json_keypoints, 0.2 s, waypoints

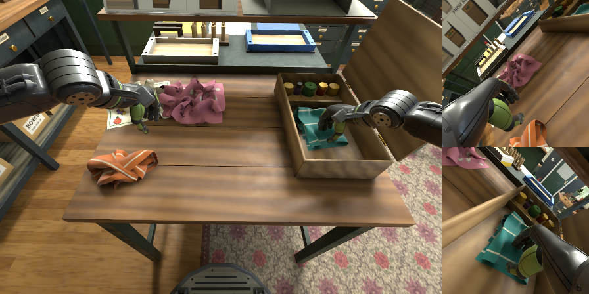R 538 -332 35, 2 0 -100, 99 15 2, 36, tips 15 21 125, 21 72 126, 4 72 125, -12 73 122, -28 74 109. L 468 192 146, 1 0 -100, -96 27 -1, 29, tips 15 -25 124, 21 -69 125, 4 -69 125, -13 -69 122, -27 -71 109. Base. Head 0 52. Camera 98 13 522, 61 -1 -79, 0 -100 1
{"right": {"points": [535.4, -332.2, 155.5, 510.2, -335.9, 34.9, 565.4, -327.8, 36.0], "thumb": [14.9, 21.5, 124.5], "index": [20.9, 72.4, 125.5], "middle": [4.2, 72.2, 125.4], "ring": [-12.3, 72.8, 121.8], "little": [-27.7, 74.4, 109.1]}, "left": {"points": [467.2, 191.6, 266.5, 445.0, 198.6, 146.3, 491.9, 185.3, 146.7], "thumb": [15.0, -24.9, 124.1], "index": [21.2, -68.6, 125.0], "middle": [3.9, -68.8, 125.3], "ring": [-12.8, -68.6, 121.9], "little": [-27.5, -70.9, 108.8]}, "base": [0.0, 0.0, 0.000], "head": [-0.001, 0.907]}

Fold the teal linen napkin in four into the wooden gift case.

{"right": {"points": [534.8, -332.0, 149.4, 509.6, -335.7, 28.9, 565.0, -327.6, 30.1], "thumb": [15.1, 21.6, 124.5], "index": [20.9, 71.8, 125.5], "middle": [4.2, 72.3, 125.4], "ring": [-12.2, 72.9, 121.8], "little": [-27.7, 74.6, 109.1]}, "left": {"points": [467.1, 191.6, 266.5, 444.8, 198.7, 146.3, 492.0, 185.4, 146.7], "thumb": [14.7, -24.2, 124.4], "index": [20.9, -69.4, 125.9], "middle": [3.8, -68.3, 125.5], "ring": [-12.2, -68.3, 122.0], "little": [-27.4, -71.0, 108.8]}, "base": [-0.1, 0.0, 0.000]}
